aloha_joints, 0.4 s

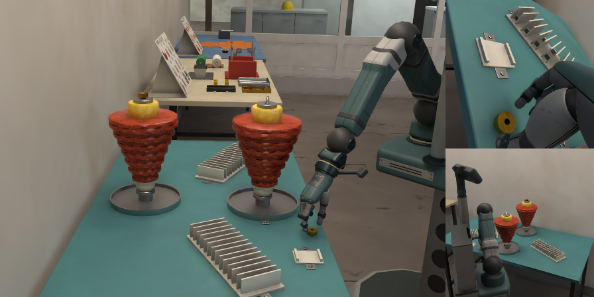R joints -88 38 105 0 0, 69 595 34, 0 0 -100, 4 100 0, 27, tips 15 17 124, 15 75 126, 6 43 74. Torso joints 474. Base. Camera -695 1650 665, 69 -65 -31, -68 -73 2
[-1.529, 0.659, 1.835, 0.002, 0.000, 0.28, 0.015, 0.017, 0.124, 0.015, 0.075, 0.126, 0.006, 0.043, 0.074, 0.474, 0.000, 0.000, 0.000]

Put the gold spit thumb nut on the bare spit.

[-1.530, 0.700, 1.832, -0.038, 0.000, 0.26, 0.015, 0.019, 0.124, 0.015, 0.074, 0.125, 0.006, 0.043, 0.074, 0.474, 0.000, 0.000, 0.000]
